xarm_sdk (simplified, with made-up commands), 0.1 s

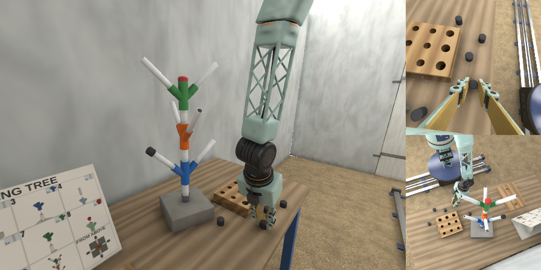R 726 -107 33, 0 -38 -93, -100 0 0, 27. Camera 511 494 534, 63 -73 -27, -75 -66 1
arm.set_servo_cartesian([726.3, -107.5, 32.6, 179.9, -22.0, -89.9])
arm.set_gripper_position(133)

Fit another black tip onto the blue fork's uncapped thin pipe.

arm.set_servo_cartesian([726.3, -107.5, 38.6, 179.9, -22.0, -89.9])
arm.set_gripper_position(0)
